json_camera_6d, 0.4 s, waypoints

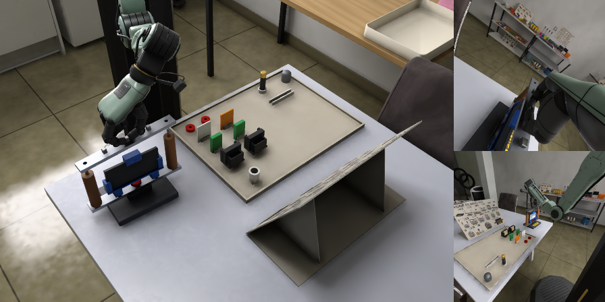R -248 -23 1156, -5 73 68, -81 37 -45, 0, tips 22 43 128, 25 67 131, 8 54 75, -13 52 68. Base. Camera 1778, 1 -70 -71
{"arm": {"position": [-0.248, -0.023, 1.156], "rotation": [0.581, 0.577, -0.574, -0.813, 0.371, -0.450], "gripper": 0.000, "thumb": [0.022, 0.043, 0.128], "index": [0.025, 0.067, 0.131], "middle": [0.008, 0.054, 0.075], "ring": [-0.013, 0.052, 0.068]}, "base": [0.000, 0.000, 0.000]}

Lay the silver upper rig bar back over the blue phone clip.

{"arm": {"position": [-0.249, -0.021, 1.157], "rotation": [0.539, 0.595, -0.596, -0.840, 0.324, -0.436], "gripper": 0.000, "thumb": [0.024, 0.055, 0.123], "index": [0.026, 0.057, 0.124], "middle": [0.008, 0.053, 0.076], "ring": [-0.013, 0.052, 0.068]}, "base": [0.000, 0.000, 0.000]}
